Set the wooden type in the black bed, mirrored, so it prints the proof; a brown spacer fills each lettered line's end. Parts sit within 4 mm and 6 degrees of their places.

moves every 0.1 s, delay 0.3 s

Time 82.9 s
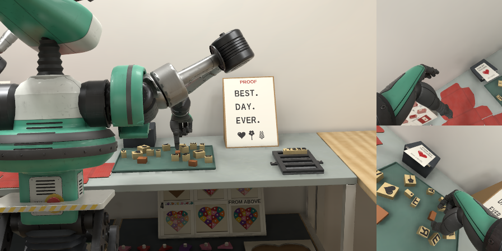C514 R483624678499600500501500600024t515520624i515574626m506543574r490540566l479539560e526534592 L397537697500600499500499400096t515512623i521394624m504394625r487393622l472396602e340541635

R500508500500498500500t500506500i500494500
R501516500500496500500t500511500i500489500
R501516500t500504499i500495499
R500510500t499500500i500498500
Rt499500500i500498500
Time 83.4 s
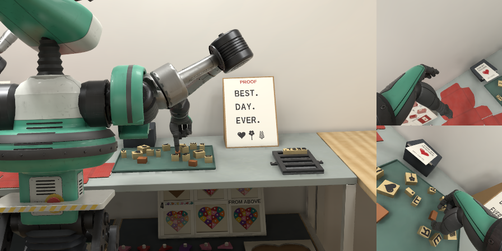C514 R483626678500600500499500600019t516523624i515570626m506543574r490540566l479539560e526534593 L397537696500600499500499400096t515512623i521394624m504394625r487393622l472396602e340541635

Rt500506499i500493499m500500499l500500499
Rt501511498i501489497m500500497r500500497l501500497
R500499500t501512497i501488496m500500497
R500493500i502489497m500500497r500500497l501501497
R501485500t501512497i502489497m500500497r500500497l501501497
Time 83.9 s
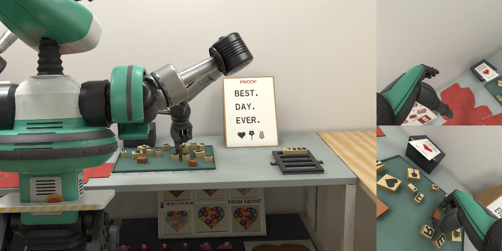C514 R483630678500600500497500600012t515527624i515564625m506543573r490540565l478539559e526537595 L397537697500600499500499400096t515512623i521394624m504394625r487393622l472396602e340541635

R502479499m500500497
R505478499m500500497r500501497l500500498
R514481498501500500500
R525485497m500500497r500501497l500500498e508500477
R538491495502501499500e511506472
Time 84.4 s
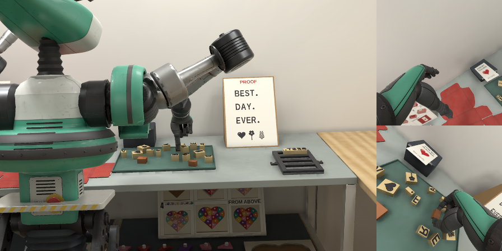C514 R484624678500600500497500600011t515528624i516564625m507544568r490540560l479540554e526534593 L397537697500600499500499400096t515512623i521394624m504394625r487393622l472396602e340541635

R548496493503501499500e511510469
R555499491504501499500m500501498r500501498l500501499e507504469
R559500491505501498500e500493475
R561499491505501498500
R561499490504501498500
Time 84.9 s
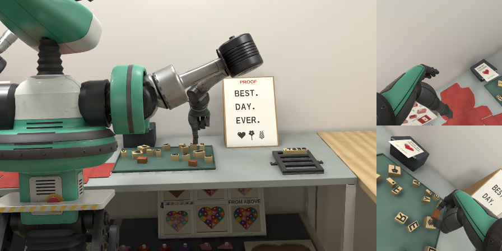C514 R501619676500600504497496600011t515528624i516564625m507544565r490541557l479540552e531536580 L397537697500600499500499400096t515512623i521394624m504394625r487393622l472396602e340541635

R562498491505501498500
R562499490505501497500
R562500489505501498500
R560501489504500498500
R556501491504500498500
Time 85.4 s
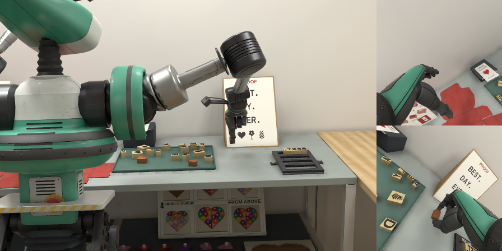C514 R533618673502599513499487599012t515528624i516564625m507545563r490542556l478541551e532534568 L396537697500600499500499400096t515512623i521394624m504394625r487393622l472396602e340541635

R551501492504501498500
R542504492503501498500
R533508494502500498500
R522509496502500498500
R512508497
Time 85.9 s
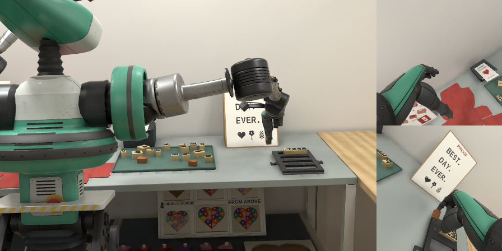C514 R563619670504598522499478598012t515528624i516564625m507545563r490542556l478541551e536549560 L397537697500600499500499400096t515512623i521394624m504394625r487393622l472396602e340541635

R505505499
hold
hold
hold
R498501501500500502500
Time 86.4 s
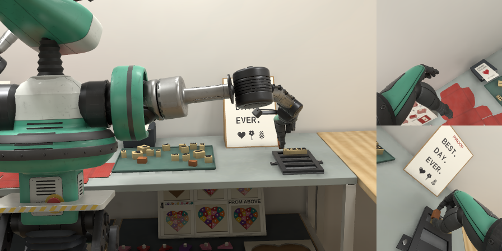C514 R571623669506597524499476597012t515528624i516564625m507545563r490542556l478541551e537554562 L397537697500600499500499400096t515512623i521394624m504394625r487393622l472396602e340541635

R497503503500500504500
R497506503500500504500
R500508501
R502508499
R504506499
R504506499
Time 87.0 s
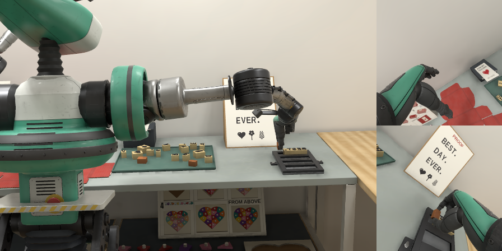C514 R570624670502597524500476597012t515528624i516564625m507545563r490542556l478541551e537556563 L397537697500600499500499400096t515512623i521394624m504394625r487393622l472396602e340541635

R502507499
R500505497
R500502495499500500500
R500501498493499501500
R499501502487498502500
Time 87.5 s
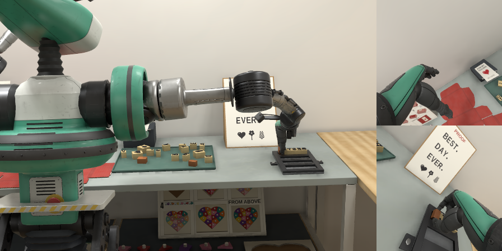C514 R572628669501597524500476597012t515528624i516564625m507545563r490542556l478541551e537558564 L397537697500600499500499400096t515512623i521394624m504394625r487393622l472396602e340541635

R500502504484499503500
R501502504484500504500
R500501503490501504500
R500500502496501503500
hold
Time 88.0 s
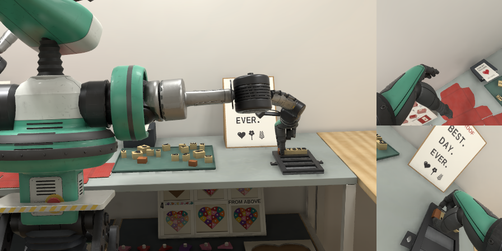C514 R572629669499600509498491600011t515529624i515565625m507545563r490542556l478541551e537561569 L397537697500600499500499400096t515512623i521394624m504394625r487393622l472396602e340541635

R500500501
hold
hold
hold
hold
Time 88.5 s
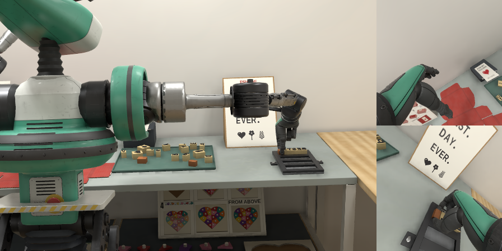C514 R572629670495600499499501600011t515529624i515565625m507545563r490542556l478541551e537565574 L397537696500600499500499400096t515512623i521394624m504394625r487393622l472396602e340541635

R499501500t501508498i501491497r500501500l500501500
Rt500503499i500497499l500501500
Rt500499500i500501500r500499500l500499500
R500500500t500499500i500502500r500499500l500499500
R500499500t500499500i500502500
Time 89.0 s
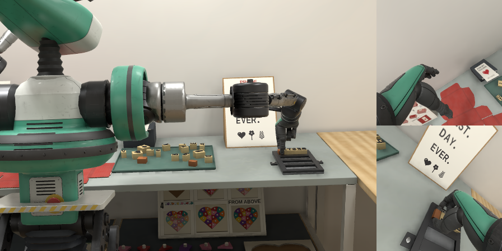C514 R572630670495600499499501600011t515528624i515564625m507545563r490542556l478541551e537565574 L397537696500600499500499400096t515512623i521394624m504394625r487393622l472396602e340541635

Rt500498500i500503500
R500498500t500495500i500507500m500500502r500500501l501500501
R500496500t500494500i500508500m500499506r500498503l501498503
R500491499t501496500i500505500m500498507r500499506l501499505
R498486499500499500500t501498500m500499507r500499504
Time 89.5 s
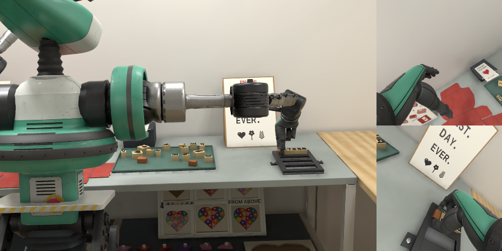C514 R571630670495600499499501600015t514526624i515567625m507545563r490542556l478541551e537565574 L397537697500600499500499400096t515512623i521394624m504394625r487393622l472396602e340541635

R493479499500496500500m500500505r500500503l500500502
R486476498500491500500r500500502l500500502
R476483496500484500500r500500502
R468492495500478500500r500500502l500500502
R461499494500473499500m499500501r500500502l500500502
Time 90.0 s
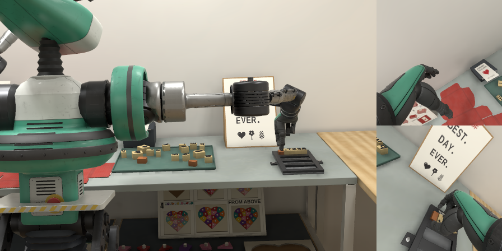C514 R570624670495600499497501600023t515521624i515574625m507543572r490540562l479540556e537563573 L397537697500600499500499400096t515512623i521394624m504394625r487393622l472396602e340541635

R458500493500469499500
R456501493500467500500r500500501
R455500494501467500500
R454500494501467500500
R455500493500467500500
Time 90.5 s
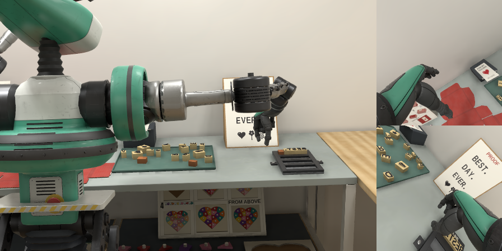C514 R553619666498600498456501590024t515520624i515574625m506543574r490540565l478539559e537560569 L397537697500600499500499400096t515512623i521394624m504394625r487393622l472396602e340541635

R455500493500467501500
R456501493500467501500
R457501494500468501500
R461501494500470500500
R468503495500475500500
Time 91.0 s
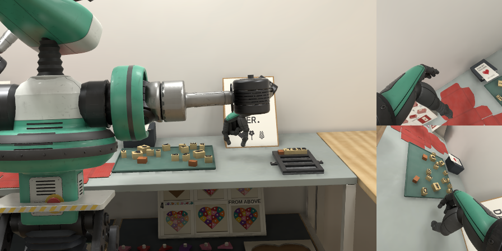C514 R530619662500600499413500549024t515520624i515574625m506543574r490540565l478539559e537562572 L397537697500600499500499400096t515512623i521394624m504394625r487393622l472396602e340541635

R476505496500480501500
R484508497500486501500
R491508498500492500500
R496505499500496500500
R498502500
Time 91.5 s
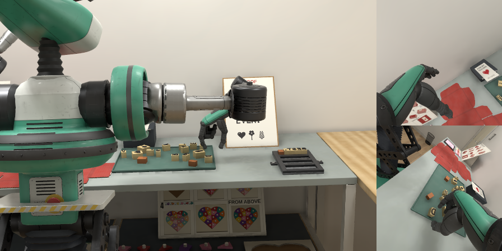C514 R512620658500600500400500501024t515520624i515574625m506543574r490540566l478539559e536568579 L397537697500600499500499400096t515512623i521394624m504394625r487393622l472396602e340541635

hold
hold
R499508501t500502500i500499500
R498516503t500507500i500493500
R499516502499500500500t500504500i500494500
